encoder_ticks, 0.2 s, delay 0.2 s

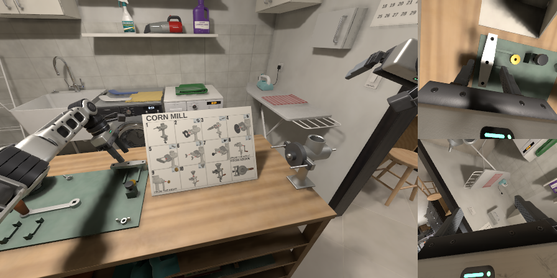R joints 68 38 -26 103 37 -91 51, 596 -269 1264, 88 0 -47, 18 93 33, 110. L joints 66 47 -38 36 73 -93 95, 543 483 959, 14 -31 -94, -91 -41 0, 55. Torso joints 459. Base. Head 14 32. Camera 127 21 1354, 82 20 -53, 24 -97 0
2827,2479,1747,3220,2467,1016,2626,110,2800,2585,1611,2455,2884,984,3129,55,459,0,0,2048,2207,2412

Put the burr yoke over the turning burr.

2827,2479,1747,3220,2467,1016,2626,110,2764,2560,1617,2426,2881,1033,3108,55,459,0,0,2048,2205,2412
